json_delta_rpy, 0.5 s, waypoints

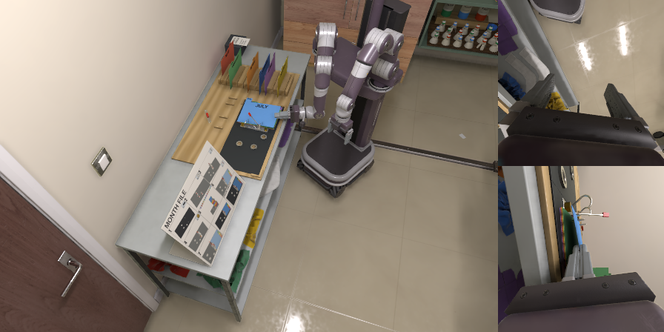R 484 -123 43, 76 -64 -7, 11 2 99, 0. L 403 230 113, 0 0 -100, 0 100 0, 94. Base. Camera 1416 864 1482, -34 -47 -81, -75 65 -6

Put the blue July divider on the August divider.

{"right": {"position": {"x": 0.0, "y": 0.2, "z": 0.3}, "rotation": {"roll": 0.1, "pitch": 0.0, "yaw": 0.6}, "grip": 0.16}, "left": {"position": {"x": -0.1, "y": -0.9, "z": 0.3}, "rotation": {"roll": 0.0, "pitch": -0.1, "yaw": 0.0}}, "base": {"forward": 0.2, "left": 0.1, "turn_left": 0.0}}
